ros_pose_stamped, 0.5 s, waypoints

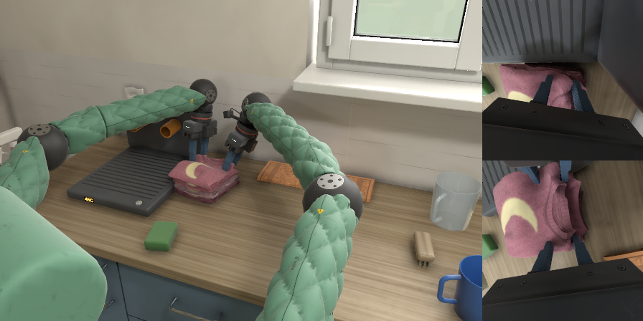R 975 172 81, -15 38 -91, 98 -8 -19, 38. L 988 293 79, -20 5 -98, 94 -27 -21, 38. Camera -114 -372 744, 80 37 -47, 41 -91 -2
right_pose: {position: {x: 0.9745, y: 0.1718, z: 0.0812}, orientation: {x: -0.730, y: -0.652, z: -0.072, w: 0.194}}
right_gripper: {position: 0.0385}
left_pose: {position: {x: 0.9878, y: 0.2928, z: 0.0794}, orientation: {x: -0.793, y: -0.601, z: 0.067, w: 0.080}}
left_gripper: {position: 0.0384}

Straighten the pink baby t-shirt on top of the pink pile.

right_pose: {position: {x: 0.9684, y: 0.1727, z: 0.0801}, orientation: {x: -0.730, y: -0.646, z: -0.057, w: 0.213}}
right_gripper: {position: 0.0308}
left_pose: {position: {x: 0.9814, y: 0.2951, z: 0.0788}, orientation: {x: -0.790, y: -0.599, z: 0.086, w: 0.097}}
left_gripper: {position: 0.0310}
